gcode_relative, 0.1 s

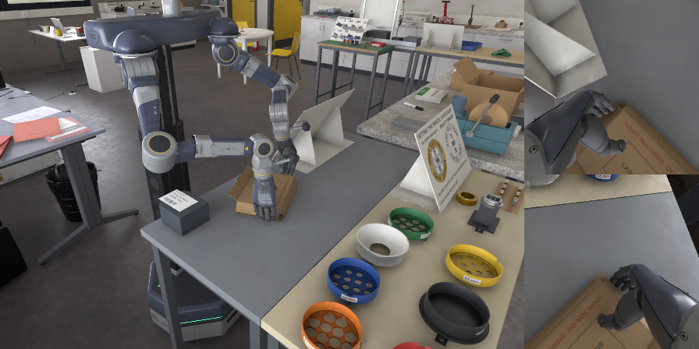R 495 -70 39, -19 50 -85, 47 -71 -52, 66, tips 15 9 124, 21 91 125, 4 88 125, -12 86 122, -28 88 110. L 431 132 62, 14 -48 -87, 4 -87 48, 60, tips 15 -8 124, 21 -83 125, 4 -84 125, -13 -86 122, -27 -84 111. Base. Camera 1012 -897 730, -48 72 -50, 83 56 1

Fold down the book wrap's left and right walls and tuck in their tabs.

T1 G91 G1 X-0.4 Y0.9 Z-0.2 A0.2 B0.2 C-0.1 S49.9
T1 M100 (index) -0.1 -1.5 -0.3
T2 G91 G1 X0.5 Y-1.4 Z-2.7 A0.0 B0.0 C0.0 S63.1
